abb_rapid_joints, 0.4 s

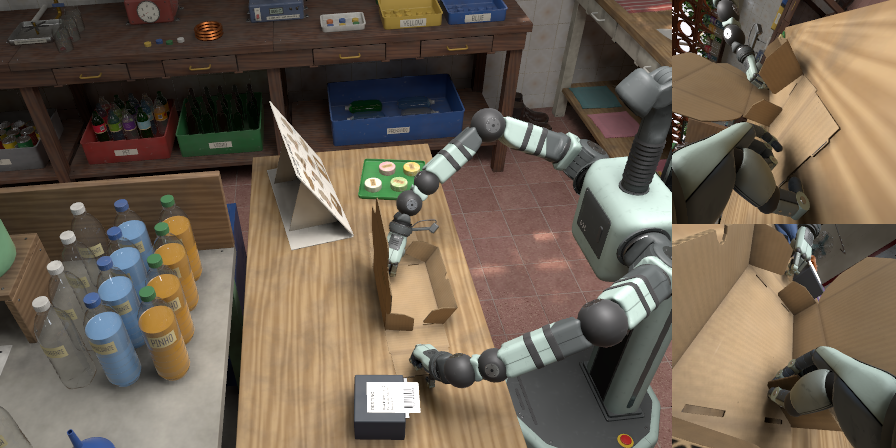R joints 118 13 28 76 0 -21 -68, 624 -75 835, 14 -5 -99, 47 88 2, 0, tips 14 33 103, 18 43 104, 3 42 103, -10 42 101. L joints 114 40 27 70 -11 -44 -99, 605 255 828, 24 -12 -96, -23 96 -17, 26, tips 13 -13 90, 13 -66 92, 5 -37 63, -9 -33 56. Torso joints 618. Base. Camera 831 1120 2069, -4 -75 -65, -99 9 -5
T_ROB_R: MoveAbsJ [117.8,12.9,28.5,75.5,-0.1,-21.4,-68.1], vmax, fine, tool0;
T_ROB_R: g_MoveTo 0.0;
T_ROB_R: Set_thumb [13.7,33.0,103.3];
T_ROB_R: Set_index [18.2,43.1,103.9];
T_ROB_R: Set_middle [2.7,42.2,103.4];
T_ROB_R: Set_ring [-10.5,41.5,100.8];
T_ROB_L: MoveAbsJ [113.7,39.9,27.2,70.2,-10.7,-43.6,-98.5], vmax, fine, tool0;
T_ROB_L: g_MoveTo 25.7;
T_ROB_L: Set_thumb [13.2,-12.9,90.2];
T_ROB_L: Set_index [13.1,-65.8,91.6];
T_ROB_L: Set_middle [5.1,-36.5,62.5];
T_ROB_L: Set_ring [-8.6,-33.3,55.7];
Set_torso [617.6];
Set_base [0.0,0.0,0.0];

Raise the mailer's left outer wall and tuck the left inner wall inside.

T_ROB_R: MoveAbsJ [115.2,12.4,28.0,74.1,-0.3,-21.3,-68.6], vmax, fine, tool0;
T_ROB_R: Set_thumb [15.6,53.1,94.4];
T_ROB_R: Set_index [16.8,32.9,99.2];
T_ROB_R: Set_middle [4.1,38.0,101.7];
T_ROB_R: Set_ring [-10.4,40.8,100.4];
T_ROB_L: MoveAbsJ [112.4,39.4,27.6,69.0,-11.0,-43.8,-98.4], vmax, fine, tool0;
T_ROB_L: g_MoveTo 25.6;
T_ROB_L: Set_thumb [13.1,-12.8,90.6];
T_ROB_L: Set_index [13.0,-65.4,91.8];
T_ROB_L: Set_middle [5.1,-36.7,61.9];
T_ROB_L: Set_ring [-8.7,-33.3,55.8];
Set_torso [616.5];
